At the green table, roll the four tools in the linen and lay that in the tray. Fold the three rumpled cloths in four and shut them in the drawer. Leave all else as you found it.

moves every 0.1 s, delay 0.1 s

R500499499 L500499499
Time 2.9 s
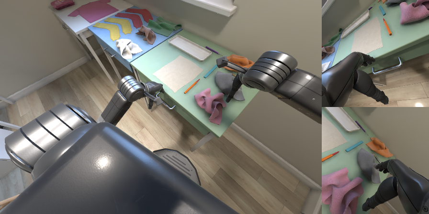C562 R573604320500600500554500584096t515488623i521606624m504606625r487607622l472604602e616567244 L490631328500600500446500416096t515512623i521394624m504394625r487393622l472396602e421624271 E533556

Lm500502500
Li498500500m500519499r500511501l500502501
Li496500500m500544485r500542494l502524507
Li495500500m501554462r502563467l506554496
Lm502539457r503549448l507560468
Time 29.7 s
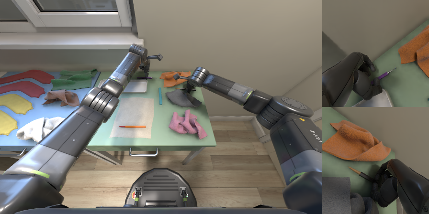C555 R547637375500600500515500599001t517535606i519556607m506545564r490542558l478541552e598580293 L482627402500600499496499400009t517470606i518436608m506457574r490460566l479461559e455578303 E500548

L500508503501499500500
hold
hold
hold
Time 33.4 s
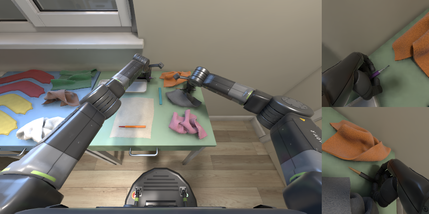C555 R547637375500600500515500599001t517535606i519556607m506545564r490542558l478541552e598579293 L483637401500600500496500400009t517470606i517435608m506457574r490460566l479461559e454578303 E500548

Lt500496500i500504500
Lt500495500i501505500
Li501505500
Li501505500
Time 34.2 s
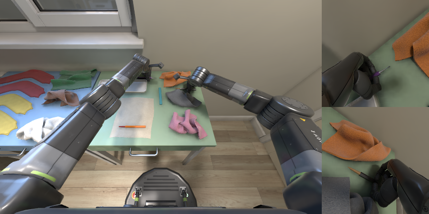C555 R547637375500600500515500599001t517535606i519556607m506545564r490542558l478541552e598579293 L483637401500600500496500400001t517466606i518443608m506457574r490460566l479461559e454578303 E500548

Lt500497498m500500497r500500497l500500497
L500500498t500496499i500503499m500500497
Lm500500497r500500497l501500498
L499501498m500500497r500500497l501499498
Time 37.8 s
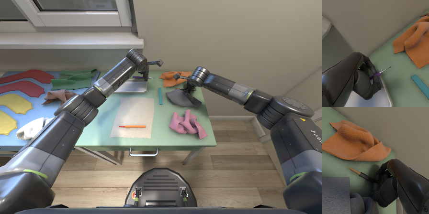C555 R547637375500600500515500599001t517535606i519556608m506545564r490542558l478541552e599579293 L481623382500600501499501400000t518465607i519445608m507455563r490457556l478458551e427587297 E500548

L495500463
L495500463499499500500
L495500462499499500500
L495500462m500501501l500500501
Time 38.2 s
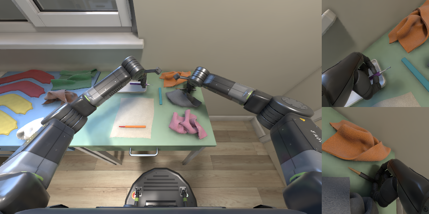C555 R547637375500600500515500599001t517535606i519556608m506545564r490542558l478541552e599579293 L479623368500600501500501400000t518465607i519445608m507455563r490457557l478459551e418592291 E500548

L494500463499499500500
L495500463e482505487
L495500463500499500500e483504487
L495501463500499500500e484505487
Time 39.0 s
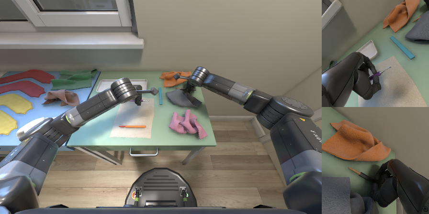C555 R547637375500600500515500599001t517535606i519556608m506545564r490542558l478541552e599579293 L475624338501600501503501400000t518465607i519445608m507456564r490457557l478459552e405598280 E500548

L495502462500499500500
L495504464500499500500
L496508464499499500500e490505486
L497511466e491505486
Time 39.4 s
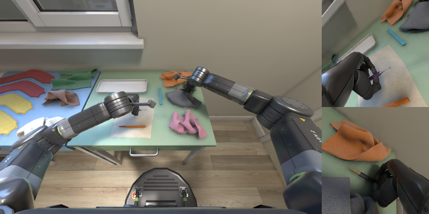C555 R547637375500600500515500599001t517535606i519556608m506545564r490542558l478541552e599580294 L473626323501600501505501400000t518465607i519445608m507456564r490457557l478459552e401600274 E500548

L498514471e493506486
L498516478500499500500
L499515488
L500512495
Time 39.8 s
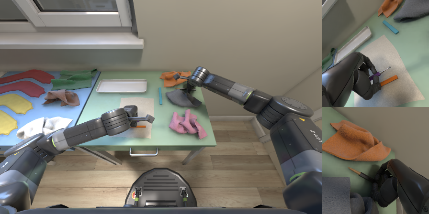C555 R547637375500600500515500599001t517535606i519556608m506545564r490542558l478541552e599580294 L472632313501600500506500400000t518465607i519445608m507456564r490457557l478459552e399603268 E500548

L500507499
hold
hold
hold
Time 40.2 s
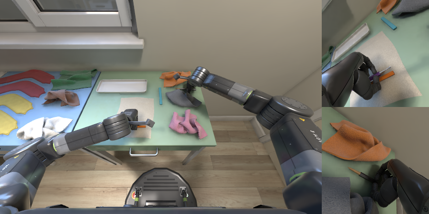C555 R547637375500600500515500599001t517535606i519556608m507545564r490542558l478541552e598580294 L472634313501600500506500400000t518465607i519445608m507456564r490457557l478459552e398604267 E500548

hold
L500499500
L500499501
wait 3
L501500499
hold
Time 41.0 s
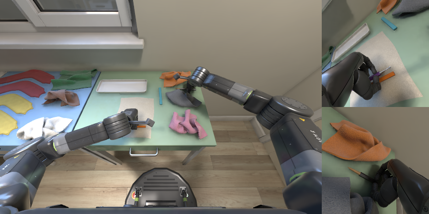C555 R547637375500600500515500599001t517535606i519556608m506545564r490542558l478541552e599580294 L472634313501600500506500400000t518465607i519445608m507456564r490457557l478459552e399604268 E500548

L500500499
hold
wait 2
Lt500497499i501504498
Lt500499499i500501499
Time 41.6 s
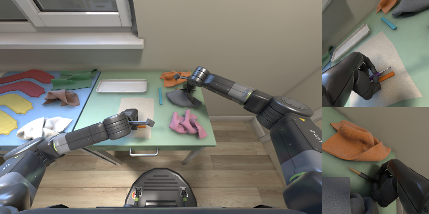C555 R547637375500600500515500599001t517535606i519556608m506545564r490542558l478541552e599580294 L472635313501600500506500400000t518465607i519445608m507456564r490457557l478459552e398604267 E500548

Lt500501500i500499500
Lt500501500
Lt500502500i500498500
Lt500503500i499497500
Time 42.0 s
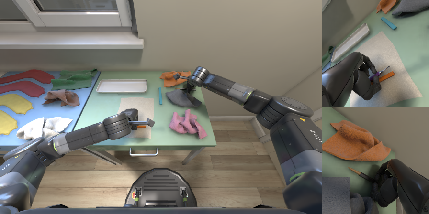C555 R547637375500600500515500599001t517535606i519556608m507545564r490542558l478541552e599580294 L472635313501600500506500400001t518466607i519443608m507456564r490457557l478459552e398604267 E500548

Li499495500m500500502r500501502l500501501
Lt500501500m500501506l500500503
Lt500499500m500501507r500503504l501502505
Li500500499m500500506r500501503l500500503
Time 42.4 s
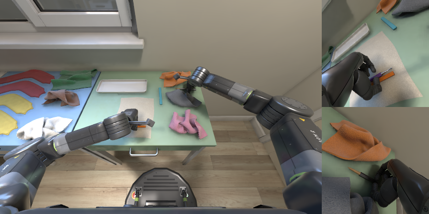C555 R547637375500600500515500599001t517535606i519556608m506545564r490542558l478541552e599580294 L472635313501600500506500400005t518468607i518439608m507457569r490459560l478460555e398604267 E500548

Lm500500502l500500502
Lm500500502r500500502l500500502
Lm499500502r500500502
Lr500500502
Lr500500502l501500501
Lm500500501r500500502
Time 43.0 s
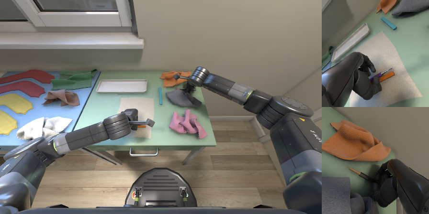C555 R547637375500600500515500599001t517535606i519556608m506545564r490542558l478541552e599580294 L472635313501600500506500400004t518467606i518439608m506457573r490459564l478460558e398604267 E500548

L500495499500502501500t500501500i500499500
L500487500500503501500r500501501l500501501
L502480503500506500500t500502500i500499500
L505480508500511500500i500499500
L508485513500514500500
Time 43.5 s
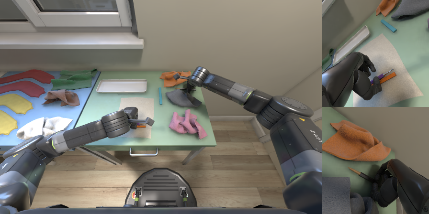C555 R547637375500600500515500599001t517535606i519556608m506545564r490542558l478541552e599580294 L473629314500600500499500400006t518468606i518438608m506457574r490460566l478461559e398601270 E500548

L509492515500515500500t500501500
L510496515500516500500i500499500
L510497516500516500500
L511498516500515500500t500501500
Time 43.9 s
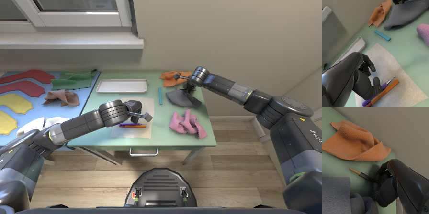C555 R547637375500600500515500599001t517535606i519556608m506545564r490542558l478541552e599580294 L476627320500600500478500403007t518469606i518437608m506457574r490460566l478461560e398597273 E500548

L511498517501515500500e501491509
L511498516501516500500t500501500i500499500
L510497516500515500500
L511498516500515499500t500501500
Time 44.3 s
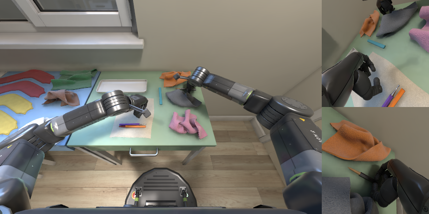C555 R547637375500600500515500599001t517535606i519556608m506545564r490542558l478541552e599580294 L481626327499600500457500410009t518470606i518436608m506457574r490460566l478461560e399594277 E500548

L511498516500515499500
L511498516500516500500
L511498516500516500500
L511498516501515500500t499501500i499499500
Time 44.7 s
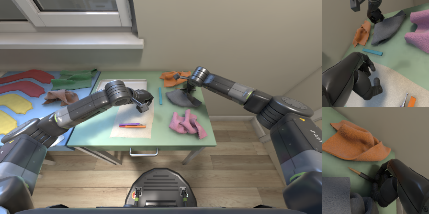C555 R547637375500600500515500599001t517535606i519556608m506545564r490542558l478541552e599580294 L485626334499600500438499421009t518471606i518435608m506457574r490460566l478461560e402592281 E500548

L511498516500515499500
L511497516500516500500t500501500
L511498516500516500500i500499500
L511498516501515500500t500501500
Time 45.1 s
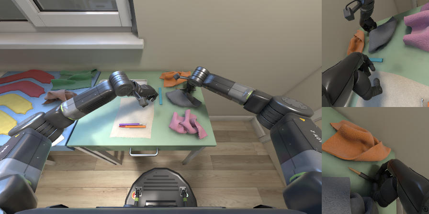C555 R547637375500600500515500599001t517535606i519556608m507545564r490542558l478541552e599579293 L490625341499600500423499437011t517472606i517434608m506457574r490460566l478461560e406590286 E500548

L510498516500515500500t500501500
L510497516500516500500i500499500
L511498516500516499500
L511498516501515499500t500501500
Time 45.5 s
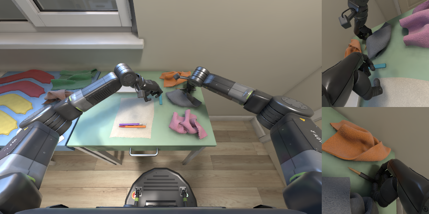C555 R547637375500600500515500599001t517535606i519556608m506545564r490542558l478541552e599579293 L494625348499600500411499455012t517473606i517433608m506457574r490460566l478461560e413588291 E500548

L511499516501515500500
L510501517500516501500
L511506516500516500500
L510509515500514500500
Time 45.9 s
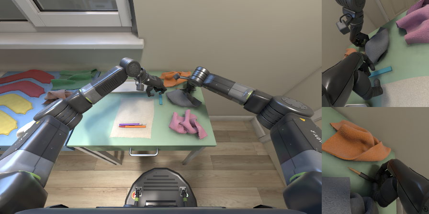C555 R547637375500600500515500599001t517535606i519556608m506545564r490542558l478541552e599579293 L498625355499600499403499476013t517473606i517433608m506457574r490460566l478461560e423586297 E500548

L509514512501512500500
L507514511501510500500
L506513508501508500500
L503507505500505500500
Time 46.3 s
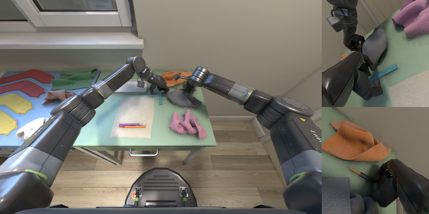C555 R547637375500600500515500599001t517535606i519556608m507545564r490542558l478541552e598579293 L502631360500600500400500492013t517473606i517433608m506457574r490460566l478461560e433586299 E500548

hold
hold
L500499499
hold
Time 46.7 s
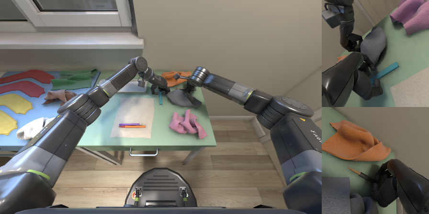C555 R547637375500600500515500599001t517535606i519556608m506545564r490542558l478541552e599579293 L503633361500600500400500495013t517473606i517433608m506457574r490460566l478461560e435585300 E500548

L500500499
L499503499
L499507499501500500500
L499509500
L499509500
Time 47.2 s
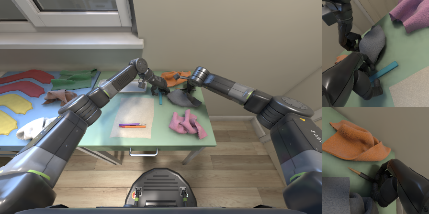C555 R547637375500600500515500599001t517535606i519556608m506545564r490542558l478541552e599579293 L503635361500600500400500495013t517473606i517433608m506457574r490460566l478461560e435587299 E500548

L499505500
hold
hold
Li500499500
hold
hold
hold
L499499499
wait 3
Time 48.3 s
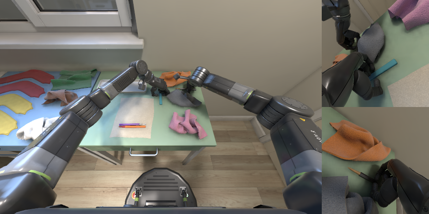C555 R547637375500600500515500599001t517535606i519556608m507545564r490542558l478541552e598579293 L502637361500600501400500495014t517473606i517432608m506457574r490460566l478461560e435587299 E500548

hold
L499500499
L499501499
hold
L500501499i500501500
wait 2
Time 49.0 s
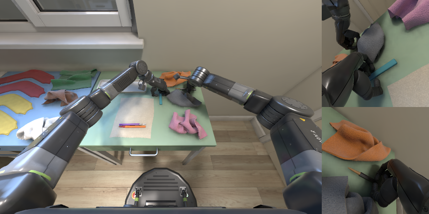C555 R547637375500600500515500599001t517535606i519556608m507545564r490542558l478541552e598579293 L502637362500600501400500495013t517473606i518433607m506457574r490460566l478461560e436587299 E500548

hold
Lt500495500i500505500
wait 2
Li500504501
Lt500499500i500504501
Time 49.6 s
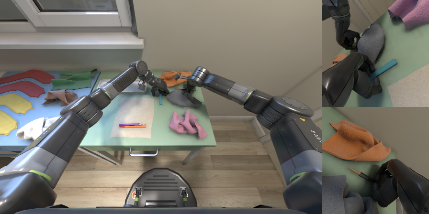C555 R547637375500600500515500599001t517535606i519556608m507545564r490542558l478541552e598579293 L502637362500600501400500495007t517469606i518437607m506457574r490460566l478461560e436587299 E500548

L499500498500500500500t500498500i500505500
Lt500497500i501505500
L498501499t500500499i500502499
Lt501497498i501504498m500500498r500499498l501500498
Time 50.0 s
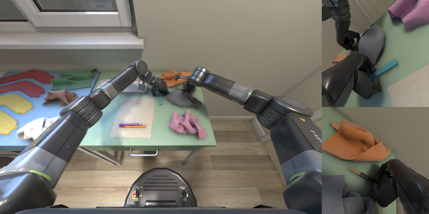C555 R547637375500600500515500599001t517535606i519556608m506545564r490542558l478541552e598579293 L503637361500600501400500495004t517468607i518440608m506457574r490460566l478461560e435587299 E500548

Lt501496498i501505498m500500497r500500497
L499500499m500500497r500500497l501499497
Lm500500497r500500497
Lm500500497r500500497l500500498
